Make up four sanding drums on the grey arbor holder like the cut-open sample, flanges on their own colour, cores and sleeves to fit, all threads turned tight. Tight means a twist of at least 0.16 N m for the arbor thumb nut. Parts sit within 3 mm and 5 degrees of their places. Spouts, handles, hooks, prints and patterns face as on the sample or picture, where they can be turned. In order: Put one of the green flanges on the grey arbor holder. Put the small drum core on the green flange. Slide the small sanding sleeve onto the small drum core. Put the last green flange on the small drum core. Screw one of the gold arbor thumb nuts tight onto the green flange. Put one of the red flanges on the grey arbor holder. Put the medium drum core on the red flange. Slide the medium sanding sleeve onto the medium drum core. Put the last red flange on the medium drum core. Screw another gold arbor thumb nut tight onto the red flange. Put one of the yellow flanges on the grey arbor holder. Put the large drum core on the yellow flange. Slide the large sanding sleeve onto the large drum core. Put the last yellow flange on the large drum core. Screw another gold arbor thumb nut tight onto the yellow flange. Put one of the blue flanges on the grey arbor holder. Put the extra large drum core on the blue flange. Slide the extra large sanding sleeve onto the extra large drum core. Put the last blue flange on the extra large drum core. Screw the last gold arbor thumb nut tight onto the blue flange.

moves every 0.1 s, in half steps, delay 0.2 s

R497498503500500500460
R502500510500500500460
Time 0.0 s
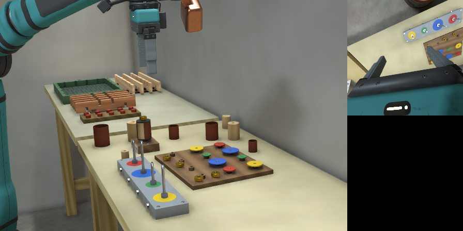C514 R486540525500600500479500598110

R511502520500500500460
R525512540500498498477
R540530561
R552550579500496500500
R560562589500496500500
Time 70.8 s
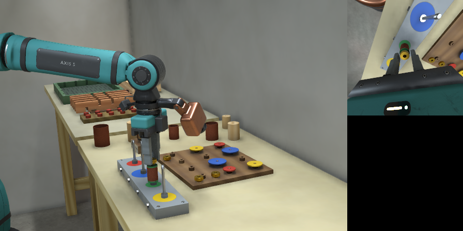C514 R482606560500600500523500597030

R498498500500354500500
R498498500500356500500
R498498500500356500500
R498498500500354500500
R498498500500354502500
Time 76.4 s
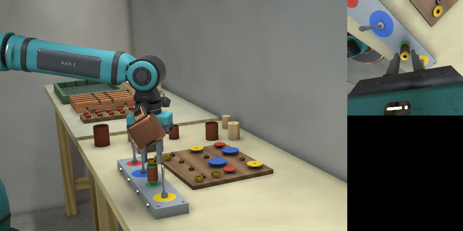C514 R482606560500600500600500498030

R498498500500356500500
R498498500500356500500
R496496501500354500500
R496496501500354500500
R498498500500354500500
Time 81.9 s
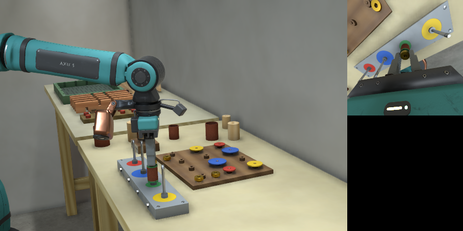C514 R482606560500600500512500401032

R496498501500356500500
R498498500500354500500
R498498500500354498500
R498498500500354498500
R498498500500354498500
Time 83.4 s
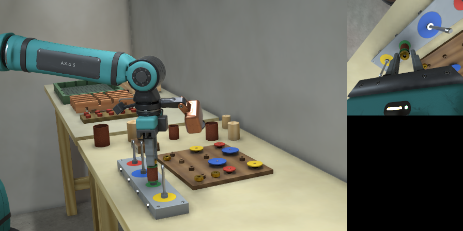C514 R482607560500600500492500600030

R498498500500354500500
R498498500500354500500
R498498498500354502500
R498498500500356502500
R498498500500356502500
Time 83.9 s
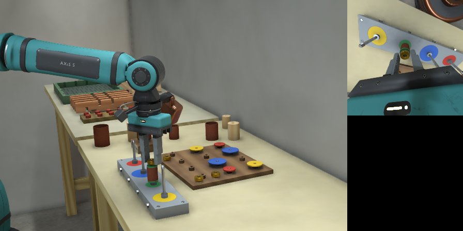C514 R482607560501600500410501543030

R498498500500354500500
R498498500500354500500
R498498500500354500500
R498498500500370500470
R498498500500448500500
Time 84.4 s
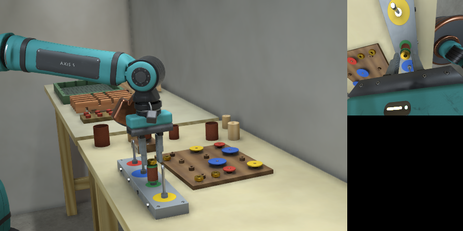C514 R482607560500600500417500444030

R498498500498538500500
R498498502500606500500
R498498500500636500500
R498498500500646500500
R498498500500648500500
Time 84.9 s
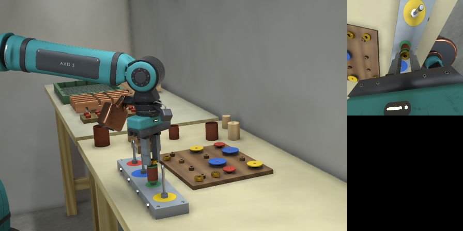C514 R482607560500600500420500440022

R498498502500646500500
R498498502500644500500
R498498502500646500500
R498498502500646500500
R498498502500646500500
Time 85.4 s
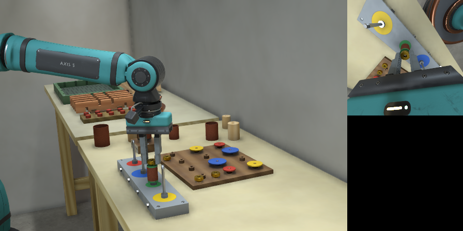C514 R482607560500600500408500539022

R498498502502644500500
R498498502502644500500
R498498502502646500500
R498498502500646500500
R498498502500646498500
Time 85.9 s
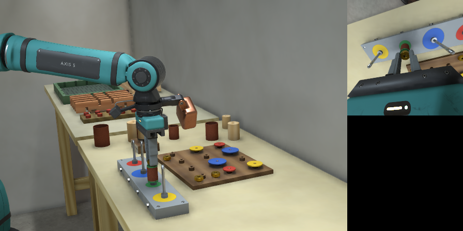C514 R482607559500600500488500599022

R498498502500644498500
R498498502500646498500
R498498502500646498500
R498498502500646498500
R498498502500644498500
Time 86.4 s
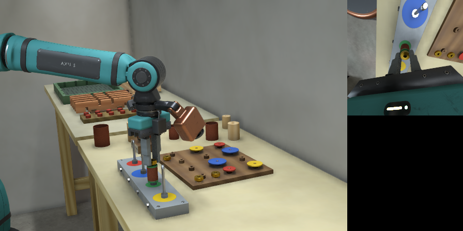C514 R482607559499600500580501560022

R498498502500644498500
R498498502500646498500
R498498502500646498500
R498498502500648498500
R498498502500650498500
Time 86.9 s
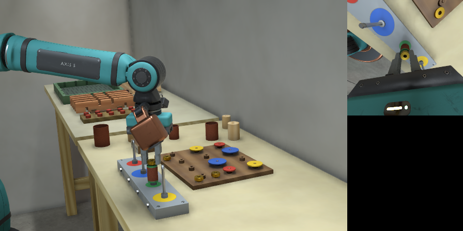C514 R482607559500600500593501463022

R498498502500652500500
R496498501500642502500
R496498501500604502500
hold
hold
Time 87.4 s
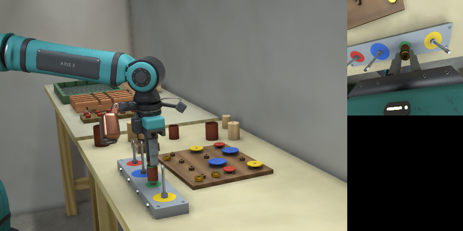C514 R482607560500600499518499402023

hold
hold
hold
R497498503502504500515
hold
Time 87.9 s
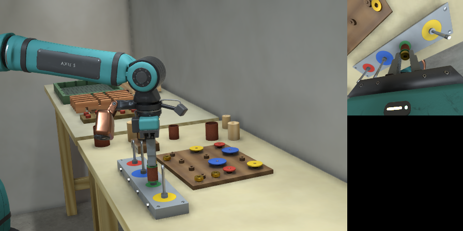C514 R482607559500600499502499400022

hold
R498496500500502500500
hold
hold
hold
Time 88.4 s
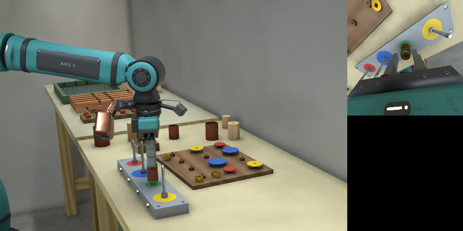C514 R482607560500600500500500400037

R498490500500492500500
R500480502500482500500
R504466511500468500500
R512458526500460500512
R524460546500452498500
R536470564500450498500
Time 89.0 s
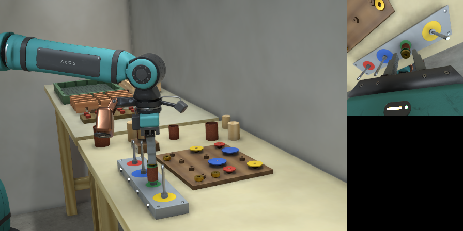C514 R482603561500600500512500401037

R544482579500450500500
R549492586500450500500
R550500587500450500500
R550504587502450500500
R548510588502450500500
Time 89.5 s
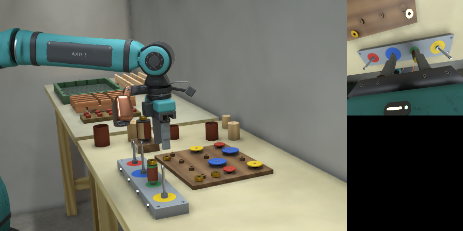C514 R491599575500600499546500411049

R548512588502450500500
R548514588500448500500
R549516586500448500500
R549516586502450498500
R549516586502450498500
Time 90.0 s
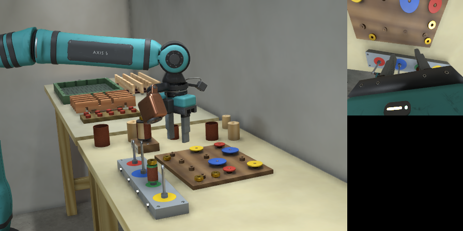C514 R501601593499600499574500433049

R547518586502450500500
R547520586500450500500
R549520586500450500500
R547520586502450500500
R547520586502450500500
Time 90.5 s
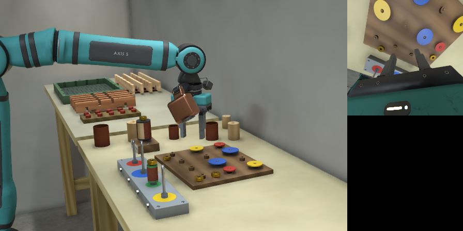C514 R512606610500600499593500464049

R547522584502450500500
R549524586500450498500
R549524584502450498500
R546524580502450500500
R543524575502450500500
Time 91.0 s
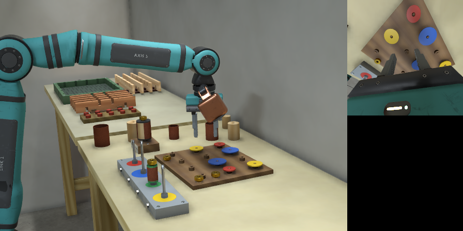C514 R522611628500600499600500500049

R536524564500452500500
R528524553500454500500
R518522535500462500500
R511518522502470500500
hold
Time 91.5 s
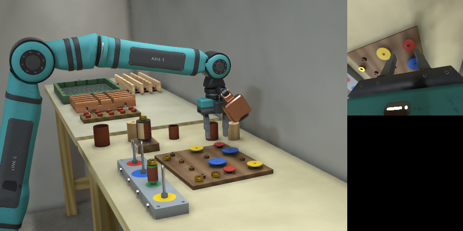C514 R530616642499600499594501534049

R503504503502492498500
R500500500
hold
R498498498500500500500
hold
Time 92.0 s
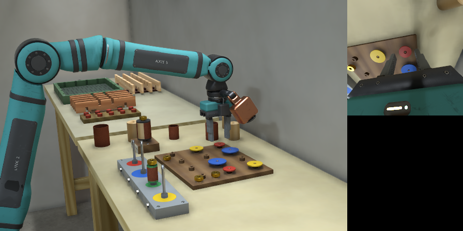C514 R531618644500600500590500544049

R500502498
R500514498
R498522498
R498528500
R498522500
hold
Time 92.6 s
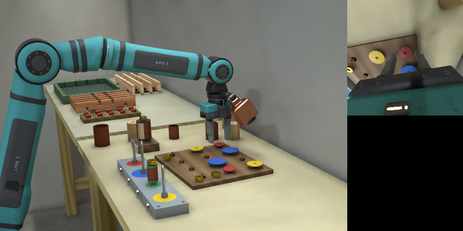C514 R531621644500600500590500544049

hold
hold
R498498498500500500460
R500498498500500500460
R500498498500500500460
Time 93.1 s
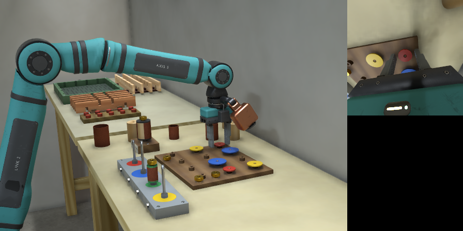C514 R531623644500600500590500544049

R500498498500500500490
R498498498500500500490
R498498498500500500490
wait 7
R500498498
hold
hold
R498486498500490500500
R495474497500480500500
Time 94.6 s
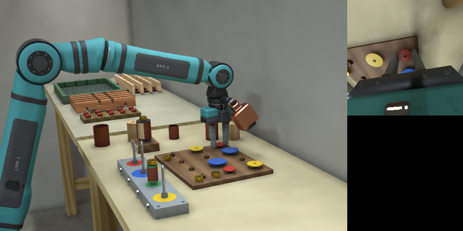C514 R531623644500600500590500544035

R481456488500468500500
R462448477500458500500
R441444464500454500500
R422446453500450500500
R412452445500450500500
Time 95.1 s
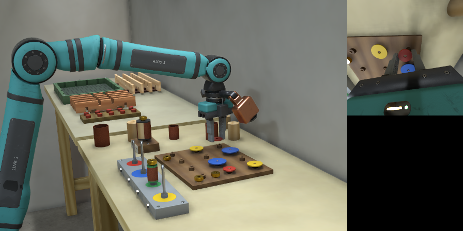C514 R527616641500600500578500563035

R406458443500450500500
R403464441500450500500
R403468439500450500500
R403472439500450500500
R403472439500450500500
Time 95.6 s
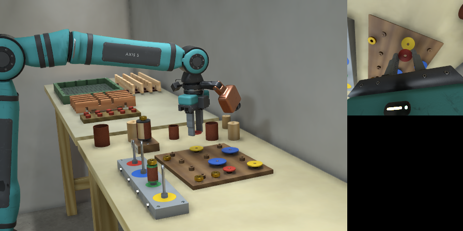C514 R508608630500600500550500586035

R401474440500450500500
R401474440500450500500
R401476442500450500500
R401478442500450500500
R403480441498450500500
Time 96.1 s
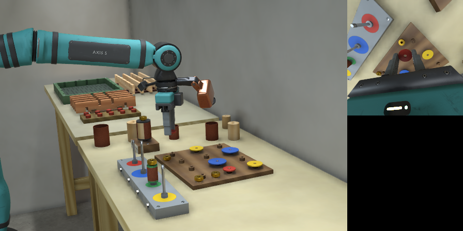C514 R488603617500600500516500599035

R406484443498450500500
R415490449498450500500
R427496456500452502500
R448502468500458502500
R465508479500468500500
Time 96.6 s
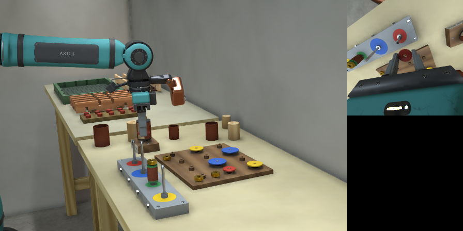C514 R470600606501600500480500598035

R481506490500480500500
R491504496
hold
hold
hold
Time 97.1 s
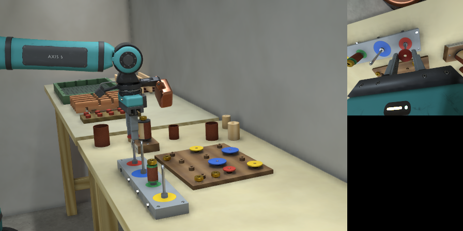C514 R466602603500600500466500594035

R496504501
R494510501
R494516501
R496522501
R498536500
R498552498
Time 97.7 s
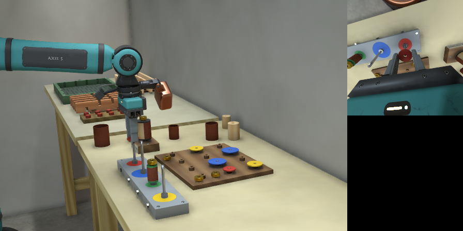C514 R465604603500600500466500594035

R498566498
R498568498
R498560500
R498542500
R498524500
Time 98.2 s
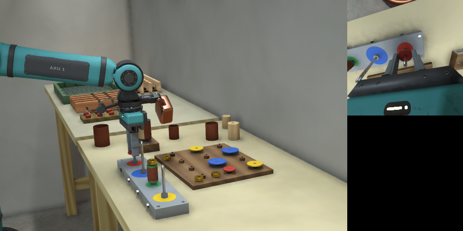C514 R465617603500600500466500594035

hold
hold
hold
R498500498500500500515
hold
hold
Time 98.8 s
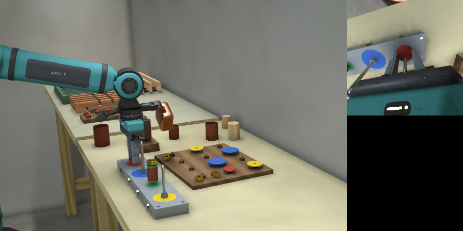C514 R465620604500600500466500594035

hold
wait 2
R498486500498492500500
R498472500498482502500
R498450500497470505500
R498432498497460507496
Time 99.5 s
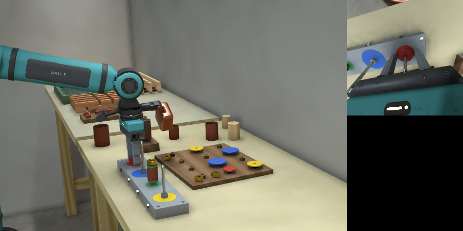C514 R465618603500600499462500593050

R501416504495454507500
R506412511495452507500
R521420530493450508500
R536434552493450508500
R548452571491450508500
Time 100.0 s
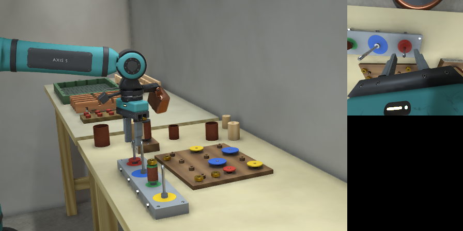C514 R466603605496600496435501576046

R554468580491452508500
R557480586493452506500
R560488587493452506500
R562494589493450504500
R563498591493450504500
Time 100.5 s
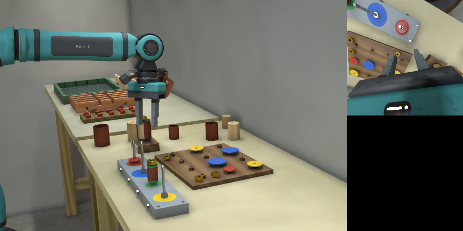C514 R478596621494599488413501549046

R565502590493450504500
R564504588491452504500
R564506588490452502500
R564508588490452500500
R564508588492450500500
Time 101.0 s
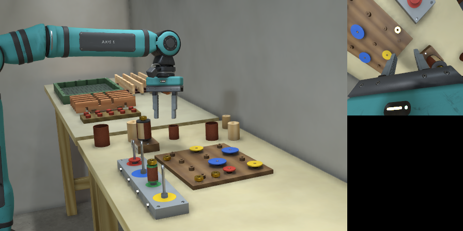C514 R491597640497598479401500515046

R564510588492450500500
R564510588492450500500
R564512588491450498500
R566510588491450496500
R566512588491450496500
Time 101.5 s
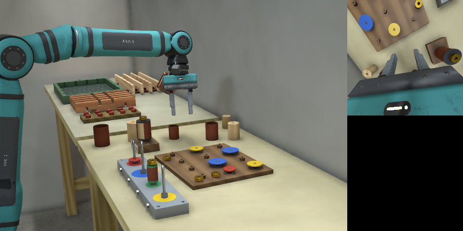C514 R505599659505596473402500479046

R566512588493452495500
R566514588493452495500
R567512590493450495500
R567512590492450493500
R567514590492450493500
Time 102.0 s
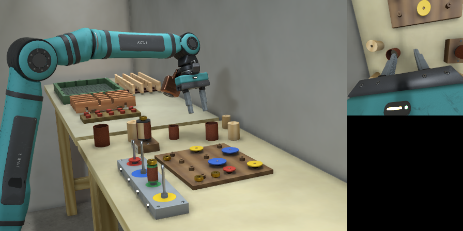C514 R519602677518594471416500446046

R567514590494450493500
R567516590494450493500
R567516590494450491500
R564518588494450491500
R562518587496452491500
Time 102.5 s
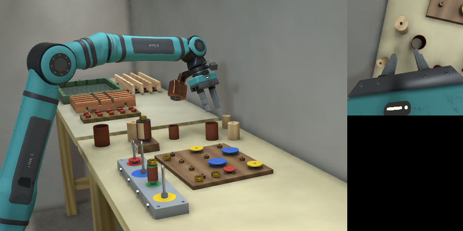C514 R533606697532592476440499420046

R556518578498454490500
R545518566498456490500
R533516546498464492500
R521514530499472494500
R512510516499482496500
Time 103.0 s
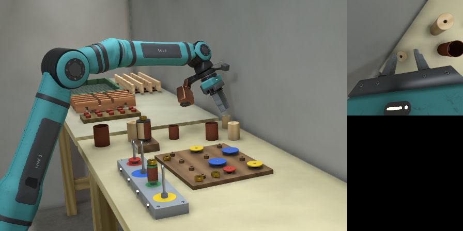C514 R544610713543589485469500405046

hold
hold
hold
hold
hold
hold
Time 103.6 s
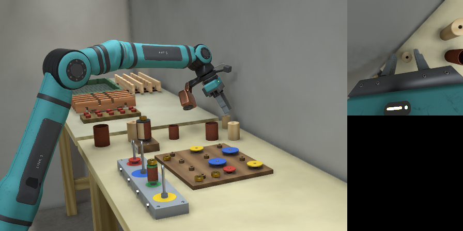C514 R546612715546588488476500403046

R499496496
hold
hold
R499496496
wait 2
R497504497
R497516497
R499532496
R499544496
R500542498
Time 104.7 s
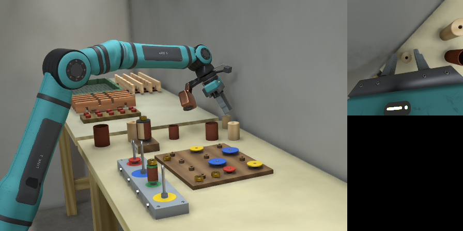C514 R546613714546588488476500403046

R498532498
R498516498
hold
hold
R500498498502500500460
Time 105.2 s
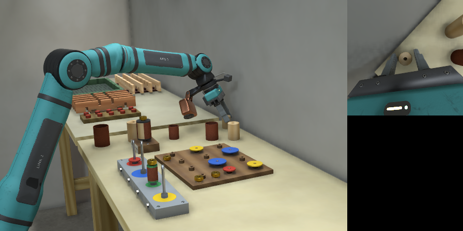C514 R546621714546588488476500403046

R500496498502500500460
R499496496500500500461
hold
hold
R498496498
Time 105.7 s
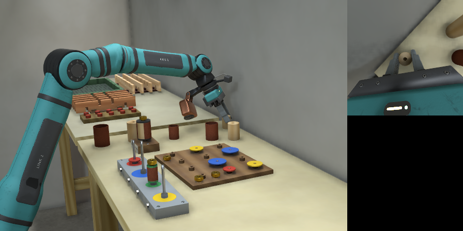C514 R546621714546588488476500403031

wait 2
R497478497
R494458493
R485428479502502500500
R470408457
R453402433500504500500
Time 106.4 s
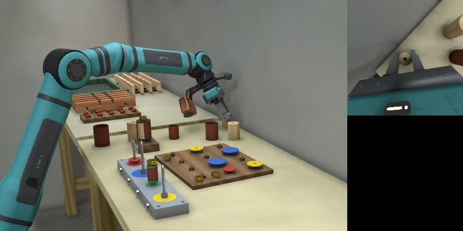C514 R545616713546588488476500403031

R438408411
R427424397
R423438390500504500500
R418448385
R417456381500504502500
